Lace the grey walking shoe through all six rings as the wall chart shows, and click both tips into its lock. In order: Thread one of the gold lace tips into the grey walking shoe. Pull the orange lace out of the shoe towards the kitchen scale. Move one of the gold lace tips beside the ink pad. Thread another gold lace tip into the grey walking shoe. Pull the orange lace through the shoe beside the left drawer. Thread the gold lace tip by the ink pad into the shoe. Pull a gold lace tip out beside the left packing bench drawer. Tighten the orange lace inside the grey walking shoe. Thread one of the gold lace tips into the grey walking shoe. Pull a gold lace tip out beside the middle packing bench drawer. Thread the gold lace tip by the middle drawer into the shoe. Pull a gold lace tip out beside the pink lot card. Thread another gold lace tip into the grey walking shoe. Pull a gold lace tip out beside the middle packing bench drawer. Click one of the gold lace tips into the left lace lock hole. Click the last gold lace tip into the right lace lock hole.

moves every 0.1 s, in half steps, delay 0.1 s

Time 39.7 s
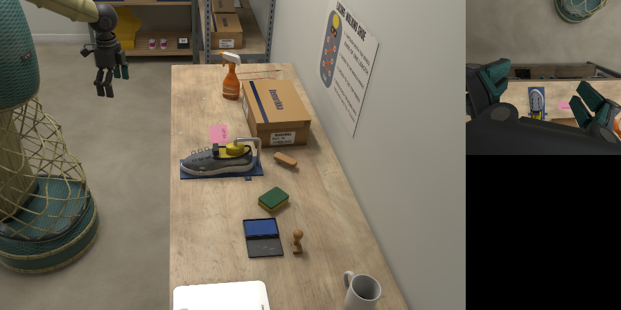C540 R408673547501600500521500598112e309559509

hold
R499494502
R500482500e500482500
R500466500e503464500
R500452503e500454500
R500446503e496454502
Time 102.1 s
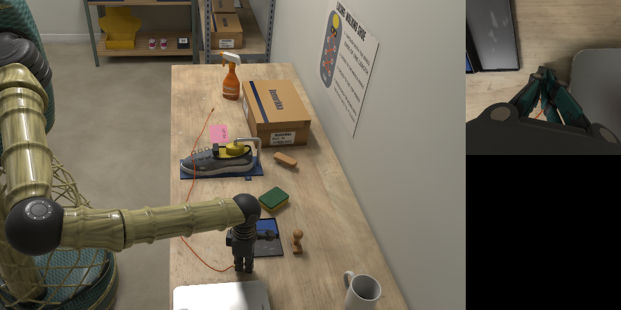C540 R515750428505600499477500403004e397654395

R494506508500498503514
hold
hold
R496508507503500503500
R497502510
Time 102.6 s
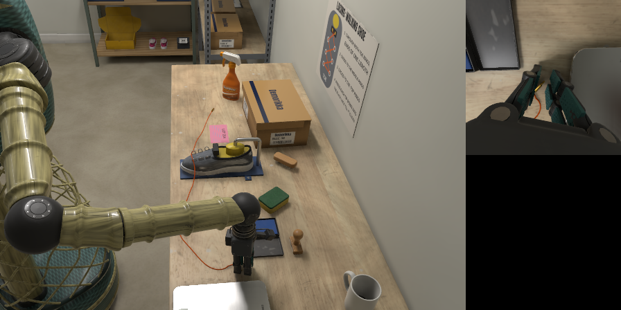C540 R515750428505600498478499402020e397653395

R494464516502498501500
R493420528500494503500
R489406551500490503500e534498513
R488416576502486504500e541500516
R489436595500482506500
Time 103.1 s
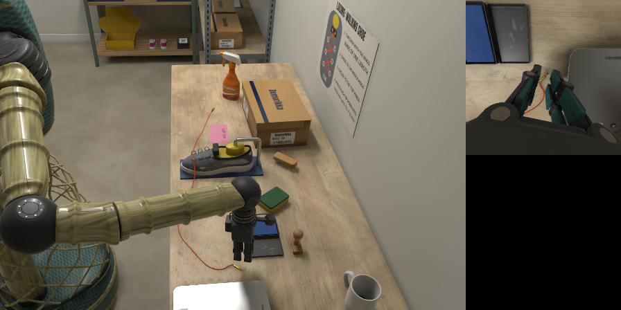C540 R514736433505600499481500402020e395653394

R488452608499478507500
R486470611499478507500
R485478608502478507503
R487482606502476507500
R487482606500476506500
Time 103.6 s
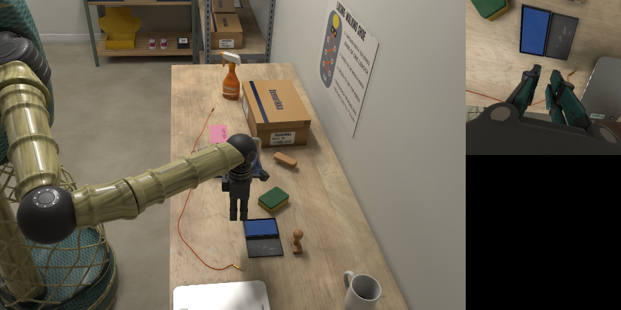C540 R510723459502600499500499400023e405650398

R487482606500478506500
R487480606500478506500
R486476603502478504500
R486474603502478504500
R488470602500478506500
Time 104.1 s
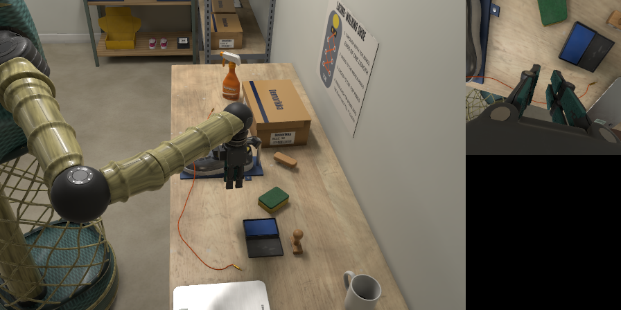C540 R506716487499600498521499402023e421644406

R488466602500478506500
R488466602502478504500
R488466602500478503500
R488470602500478503500
R488474605500478503500
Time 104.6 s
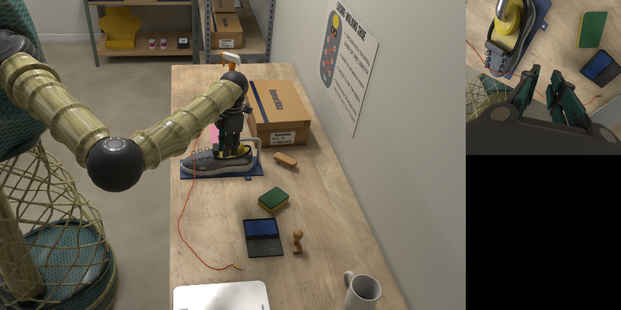C540 R502707515496600497541499409023e438637419

R488480605500478503500
R488486605502478501500
R486498603502478501500
R488510602502476501500
R491522602502476501500
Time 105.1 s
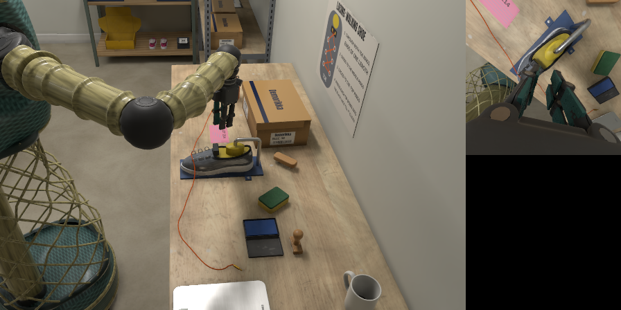C540 R498701545496600495559499419023e455628438

R492532597503478500500
R491540594504478501500e546494585
R489542598503478500500
R484544604502478501500
R481546607501478498500
